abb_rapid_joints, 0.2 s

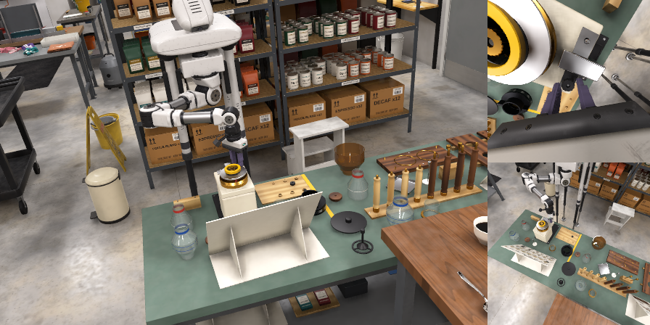R joints 57 94 -88 125 -85 90 -57, 629 37 208, -1 0 -100, -82 -57 1, 30. Torso joints 687. Base. Camera 2274 -205 1117, -87 14 -48, 23 97 -12
MoveAbsJ [57.4,93.8,-88.0,125.2,-85.1,89.5,-57.2], vmax, fine, tool0;
g_MoveTo 30.0;
Set_torso [686.7];
Set_base [0.0,0.0,0.0];

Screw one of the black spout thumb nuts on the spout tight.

MoveAbsJ [57.4,93.8,-88.2,125.3,-85.3,89.3,-55.1], vmax, fine, tool0;
Set_base [0.1,-0.1,0.0];
